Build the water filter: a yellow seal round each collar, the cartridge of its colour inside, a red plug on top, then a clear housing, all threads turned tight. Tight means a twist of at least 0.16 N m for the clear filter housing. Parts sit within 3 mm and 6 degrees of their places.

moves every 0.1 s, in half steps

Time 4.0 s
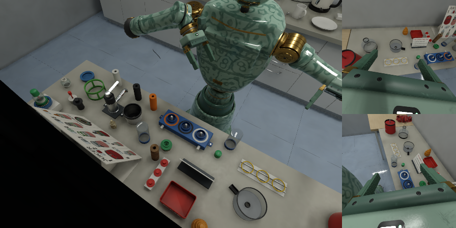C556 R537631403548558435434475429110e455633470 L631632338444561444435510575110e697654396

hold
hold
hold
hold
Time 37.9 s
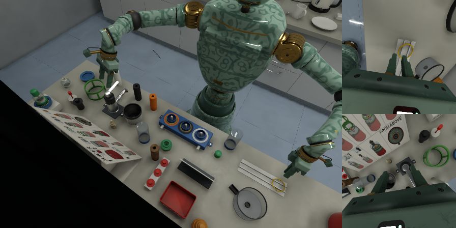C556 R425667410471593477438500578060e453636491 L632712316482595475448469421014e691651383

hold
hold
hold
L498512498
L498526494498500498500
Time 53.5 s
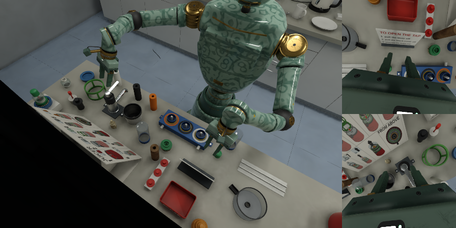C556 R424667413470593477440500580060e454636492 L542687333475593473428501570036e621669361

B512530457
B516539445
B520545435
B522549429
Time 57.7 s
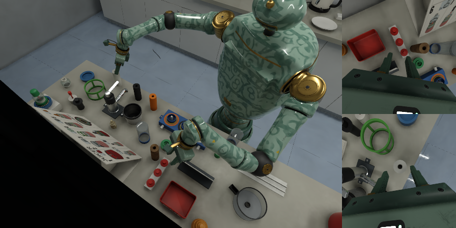C556 R426695463463593497493500600060e500646510 L502687324465593488468501595036e584669313

R484546504
R486540502
R488536500
R490528500
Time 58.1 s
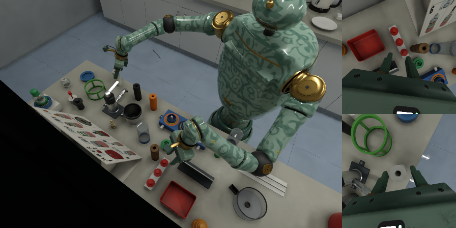C556 R422705464464593497493500600060e500649507 L502687324465593488468501595036e584669313

R492520500
hold
R500502500
hold
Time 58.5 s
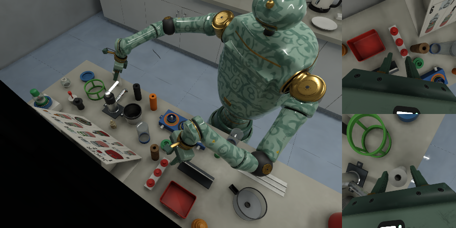C556 R421708463464593497493500600060e499651506 L502687324465593488468501595036e584669313

R500500500500500500471
hold
hold
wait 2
R502498502
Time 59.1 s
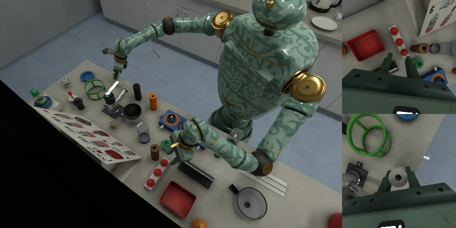C556 R421709463464593497493500600037e499651506 L502687324465593488468501595036e584669313

R502498502500500502490
hold
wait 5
R500496500
hold
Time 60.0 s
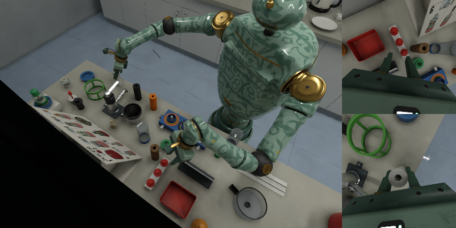C556 R421708464463593497493500600037e500651506 L502687324465593488468501595036e584669313

hold
R500498500
hold
R502494500
R504472500500498498500
R508444496502496498500
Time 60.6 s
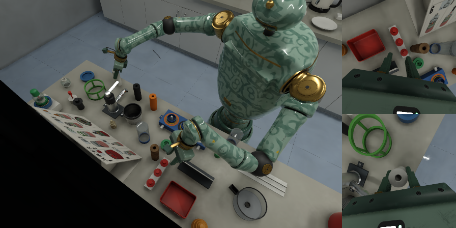C556 R421706464463593497493500600037e499650506 L502688324465593488468501595036e584669313

R524424485502492498500
R543416475502488496500
R559418466502484496500
R571424458502482496500
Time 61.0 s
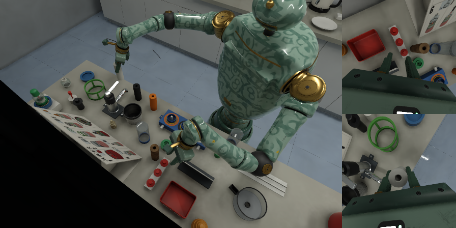C556 R427691460465594496486499599037e500644510 L502687324465593488468501595036e584669313

R577434452502482496500
R581440450502484496500
R585448446500482494500
R586454442500482494500
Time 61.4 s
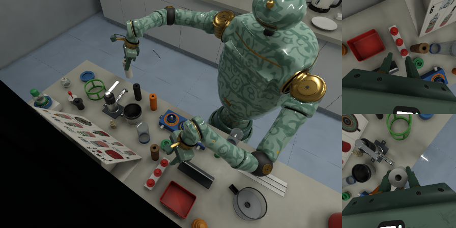C556 R445676448467594492472498596037e500639512 L502688324465593488468501595036e584669313

R590462438500480496500e490478488
R590468438502480496500
R592478433500478496500
R590488432500478496500
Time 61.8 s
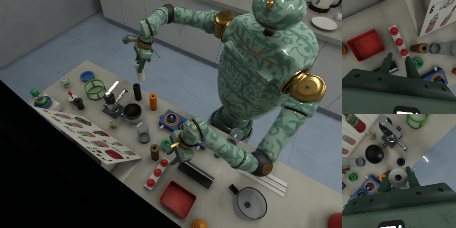C556 R463669435471595488458499591037e497635508 L502687324465593488468501595036e584669313

R590498430500478498500
R588506428500478498500
R588514428498476498500
R586518428498476498500
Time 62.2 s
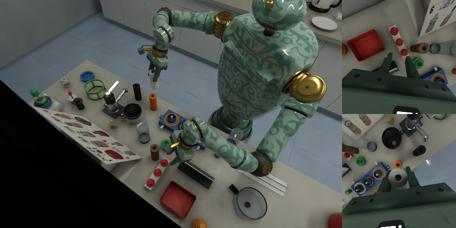C556 R482670420474595483444500583037e493636498 L502688324465593488468501595036e584669313

R584522428498476498500
R580522428498476500500
R582526428498474500500
R582526428498474500500
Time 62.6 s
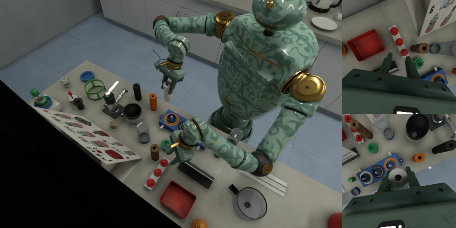C556 R499676404478595477430501571037e490639483 L502687324465593488468501595036e584669313

R582524426498474500500
R582524426498474500500e506530410
R580524426498472500500e512534410
R580522428496472502500e518532411
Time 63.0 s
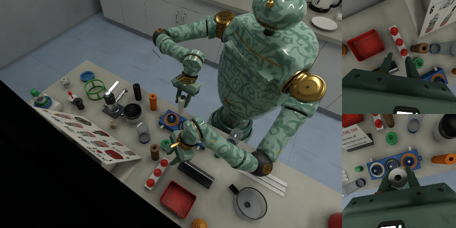C556 R517681388483595472417501556037e490644463 L502687324465593488468501595036e584669313

R580522428496472502500e524532413
R578522428496470502500e532532415
R574520432496472502500e534532425
R564518440496474502500e534528435
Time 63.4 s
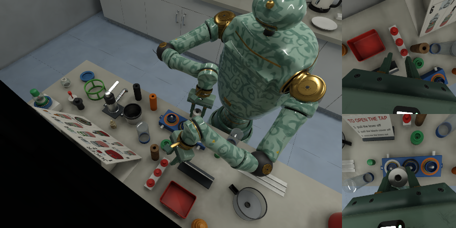C556 R533686372488594467407501537037e497651445 L502687324465593488468501595036e584669313

R549516455498478502500e529526453
R535512467498482502500
R518506484
R506502496
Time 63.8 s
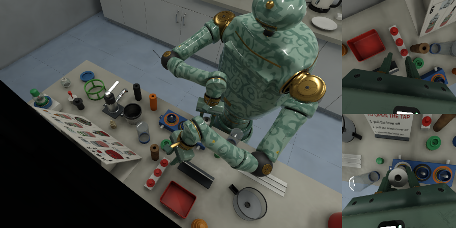C556 R541688365491593465403500525037e501655437 L502688324465593488468501595036e584669313

hold
hold
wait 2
R498502504
R496506508
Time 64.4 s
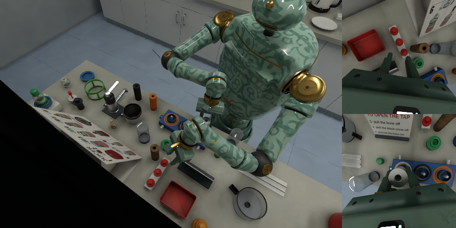C556 R541689365491593465403500525037e501655438 L502687324465593488468501595036e584669313

R498508508
R498508508
R498508504
R500510502
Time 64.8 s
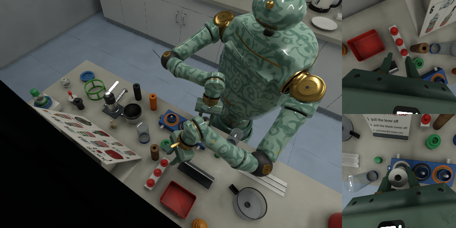C556 R540691367491593465403500525037e501657439 L502688324465593488468501595036e584669313

R502510500
R500510500
R500510500
R500510502
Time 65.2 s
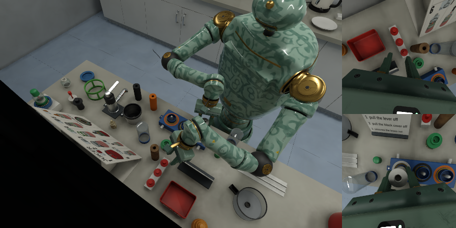C556 R540693366491593465403500525037e502659440 L502687324465593488468501595036e584669313

R502510502
R502510500
R500510500
R500510500
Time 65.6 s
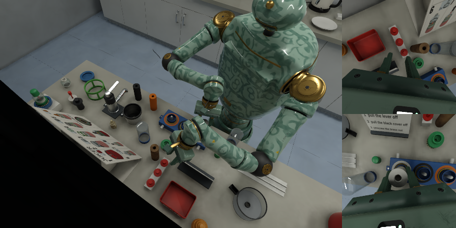C556 R541695366491593465403500525037e502660440 L502687324465593488468501595036e584669313

R500512502
R500512502
R500510500
R500510500
